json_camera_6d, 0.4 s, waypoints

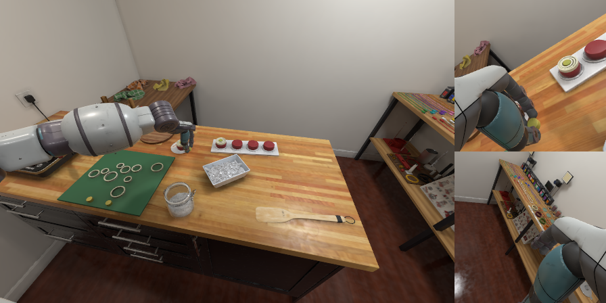R 644 67 253, 0 75 66, 85 -35 40, 119, tips 21 -14 152, 30 130 154, 6 130 155. L -184 -23 822, 0 75 66, -10 65 -75, 11, tips 21 -39 154, 30 -76 155, 5 -66 154. Base. Head 12 41. Camera 1525, 0 -75 -66
{"right": {"position": [0.644, 0.067, 0.253], "rotation": [-0.531, -0.558, 0.638, 0.848, -0.350, 0.399], "gripper": 0.119, "thumb": [0.021, -0.014, 0.152], "index": [0.030, 0.130, 0.154], "middle": [0.006, 0.130, 0.155]}, "left": {"position": [-0.184, -0.023, 0.822], "rotation": [0.995, 0.070, -0.075, -0.103, 0.653, -0.750], "gripper": 0.011, "thumb": [0.021, -0.039, 0.154], "index": [0.030, -0.076, 0.155], "middle": [0.005, -0.066, 0.154]}, "base": [0.000, 0.000, 0.000], "head": [0.202, 0.720]}

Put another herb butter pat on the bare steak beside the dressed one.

{"right": {"position": [0.644, 0.067, 0.254], "rotation": [-0.535, -0.565, 0.629, 0.845, -0.353, 0.402], "gripper": 0.119, "thumb": [0.021, -0.014, 0.152], "index": [0.030, 0.130, 0.154], "middle": [0.006, 0.130, 0.155]}, "left": {"position": [-0.086, -0.053, 0.857], "rotation": [0.988, 0.106, -0.116, -0.157, 0.651, -0.743], "gripper": 0.000, "thumb": [0.023, -0.043, 0.153], "index": [0.030, -0.073, 0.153], "middle": [0.006, -0.066, 0.154]}, "base": [0.000, 0.000, 0.000], "head": [0.202, 0.719]}
